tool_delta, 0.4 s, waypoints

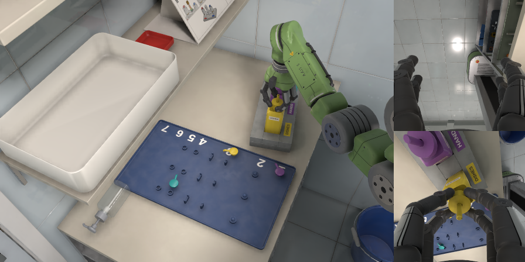R 201 859 817, 0 100 0, 71 0 -70, 13, tips 18 -15 146, 18 15 146, -18 14 146, -18 -14 146. L -259 830 109, 0 100 0, 51 0 86, 126, tips 18 74 147, 18 -74 147, -18 -74 147, -18 74 147. Base. Camera 1873, -5 77 64, 100 7 0

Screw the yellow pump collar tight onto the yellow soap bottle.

R500499501500500598487t500507497i500489496m500488495r500512495 L500500500500500500500 B500500500
